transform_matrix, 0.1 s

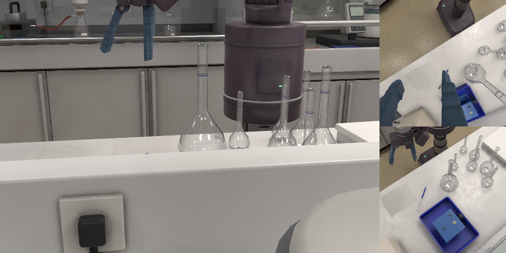R 360 -451 263, 1 -1 -100, 37 93 0, 109. Camera 1618 -505 439, -95 13 -29, 14 99 0
matrix: -0.931 0.366 0.008 0.360 0.366 0.931 -0.007 -0.451 -0.010 -0.003 -1.000 0.263; gripper: 0.109

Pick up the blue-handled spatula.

matrix: -0.755 0.656 0.028 0.379 0.655 0.755 -0.033 -0.465 -0.043 -0.007 -0.999 0.233; gripper: 0.106
